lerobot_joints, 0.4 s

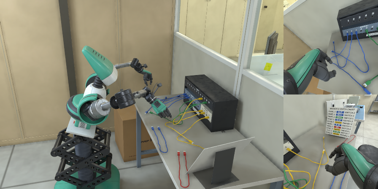R joints 149 37 -121 121 -112 87 -18, 579 -140 931, 55 22 -81, 35 -94 -1, 15, tips 15 26 125, 15 68 126, 6 44 74, -10 40 66, -22 39 59. L joints 107 88 -64 129 -109 92 -99, 490 345 962, 14 -17 -98, -76 -65 0, 14, tips 15 -27 124, 15 -68 126, 6 -43 74, -10 -40 66, -21 -39 59. Torso joints 118. Base. Camera 294 -1678 1776, 6 91 -41, 100 -7 0
{"right_j1.pos": 148.6, "right_j2.pos": 37.3, "right_j3.pos": -120.9, "right_j4.pos": 120.7, "right_j5.pos": -111.6, "right_j6.pos": 86.6, "right_j7.pos": -18.0, "right_grip.pos": 15, "right_thumb_x.pos": 15.3, "right_thumb_y.pos": 26.2, "right_thumb_z.pos": 124.5, "right_index_x.pos": 15.3, "right_index_y.pos": 67.5, "right_index_z.pos": 125.8, "right_middle_x.pos": 5.9, "right_middle_y.pos": 44.0, "right_middle_z.pos": 74.5, "right_ring_x.pos": -9.7, "right_ring_y.pos": 39.9, "right_ring_z.pos": 65.5, "right_little_x.pos": -21.5, "right_little_y.pos": 39.3, "right_little_z.pos": 59.2, "left_j1.pos": 106.8, "left_j2.pos": 88.0, "left_j3.pos": -63.6, "left_j4.pos": 128.7, "left_j5.pos": -108.6, "left_j6.pos": 92.1, "left_j7.pos": -98.9, "left_grip.pos": 14, "left_thumb_x.pos": 15.1, "left_thumb_y.pos": -26.6, "left_thumb_z.pos": 124.0, "left_index_x.pos": 15.1, "left_index_y.pos": -67.6, "left_index_z.pos": 125.6, "left_middle_x.pos": 6.5, "left_middle_y.pos": -43.1, "left_middle_z.pos": 74.3, "left_ring_x.pos": -10.1, "left_ring_y.pos": -39.9, "left_ring_z.pos": 65.8, "left_little_x.pos": -21.5, "left_little_y.pos": -38.5, "left_little_z.pos": 59.4, "t1.pos": 118.4, "forward.pos": 0.0, "left.pos": 0.0, "turn_left.pos": 0.0}

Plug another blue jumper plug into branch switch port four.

{"right_j1.pos": 144.3, "right_j2.pos": 54.9, "right_j3.pos": -123.1, "right_j4.pos": 131.7, "right_j5.pos": -128.8, "right_j6.pos": 66.1, "right_j7.pos": -38.6, "right_grip.pos": 15, "right_thumb_x.pos": 15.4, "right_thumb_y.pos": 26.2, "right_thumb_z.pos": 124.5, "right_index_x.pos": 15.1, "right_index_y.pos": 67.7, "right_index_z.pos": 125.8, "right_middle_x.pos": 5.7, "right_middle_y.pos": 43.9, "right_middle_z.pos": 74.5, "right_ring_x.pos": -9.9, "right_ring_y.pos": 40.8, "right_ring_z.pos": 65.1, "right_little_x.pos": -20.9, "right_little_y.pos": 39.7, "right_little_z.pos": 58.4, "left_j1.pos": 106.8, "left_j2.pos": 88.0, "left_j3.pos": -63.6, "left_j4.pos": 128.7, "left_j5.pos": -108.6, "left_j6.pos": 92.2, "left_j7.pos": -98.9, "left_grip.pos": 14, "left_thumb_x.pos": 15.2, "left_thumb_y.pos": -26.4, "left_thumb_z.pos": 124.1, "left_index_x.pos": 15.0, "left_index_y.pos": -67.9, "left_index_z.pos": 125.5, "left_middle_x.pos": 6.4, "left_middle_y.pos": -43.2, "left_middle_z.pos": 74.5, "left_ring_x.pos": -10.1, "left_ring_y.pos": -39.9, "left_ring_z.pos": 65.5, "left_little_x.pos": -21.2, "left_little_y.pos": -38.5, "left_little_z.pos": 59.4, "t1.pos": 118.4, "forward.pos": 0.0, "left.pos": 0.0, "turn_left.pos": 0.0}
